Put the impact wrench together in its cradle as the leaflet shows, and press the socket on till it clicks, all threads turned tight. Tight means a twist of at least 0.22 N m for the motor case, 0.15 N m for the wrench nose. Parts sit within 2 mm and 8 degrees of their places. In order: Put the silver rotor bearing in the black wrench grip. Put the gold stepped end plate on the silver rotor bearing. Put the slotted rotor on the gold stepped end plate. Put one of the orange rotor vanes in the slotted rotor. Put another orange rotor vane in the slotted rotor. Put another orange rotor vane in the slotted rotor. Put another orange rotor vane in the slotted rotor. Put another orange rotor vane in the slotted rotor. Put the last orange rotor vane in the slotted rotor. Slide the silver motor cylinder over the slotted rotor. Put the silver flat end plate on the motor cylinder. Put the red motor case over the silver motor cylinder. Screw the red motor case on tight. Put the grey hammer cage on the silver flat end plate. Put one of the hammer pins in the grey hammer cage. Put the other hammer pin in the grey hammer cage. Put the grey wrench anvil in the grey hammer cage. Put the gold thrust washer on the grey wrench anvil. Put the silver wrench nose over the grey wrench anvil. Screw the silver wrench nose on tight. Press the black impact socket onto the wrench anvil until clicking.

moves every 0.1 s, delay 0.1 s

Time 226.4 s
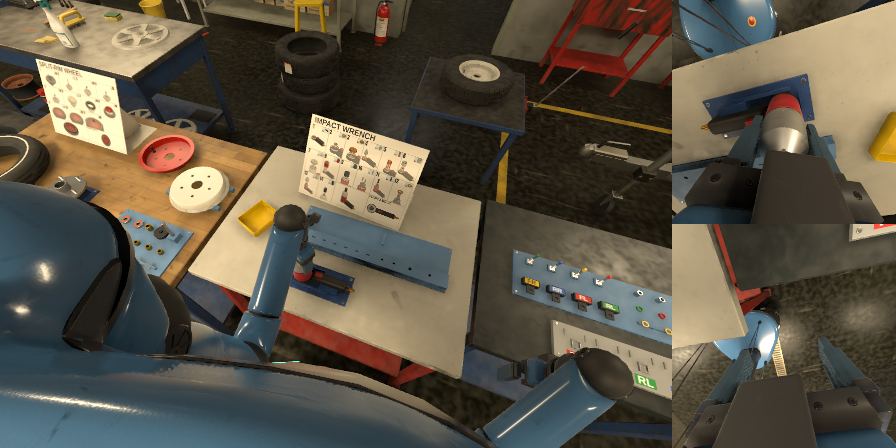C556 R614689266500600500594500466094e553653223 L478695346501600500446500584059e461653270

L502501500500556500500
L502501500500555500500
L502501500500555500500
L502501500500555500500
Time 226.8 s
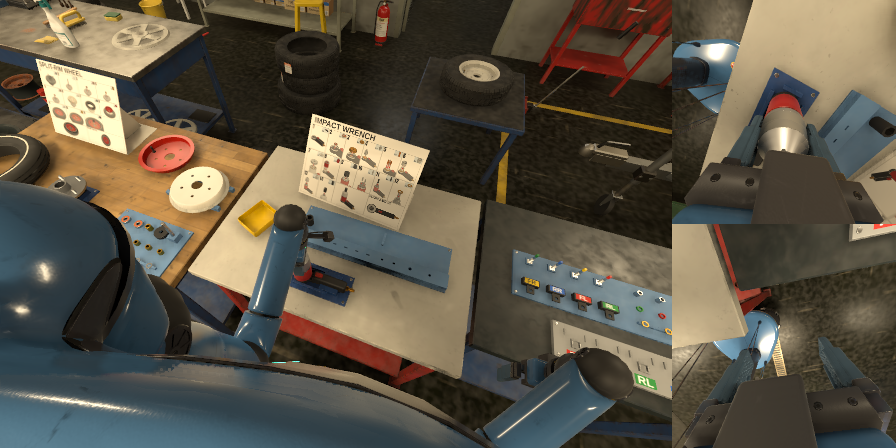C556 R614689266500600500594500466094e553653223 L478695346500600500516500599059e461653270

L502501500500555500500
L502501500500555500500
L502501500500555500500
L502501500500556500500
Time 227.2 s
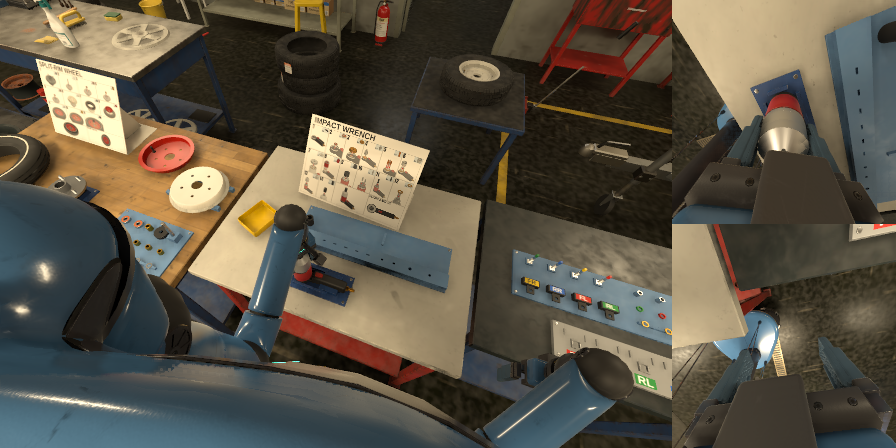C556 R614689266500600500594500466094e552653223 L478695346500600500584500554059e461653270

L502501500500556500500
L502501500500555500500
L502501500500555500500
L502501500500555500500
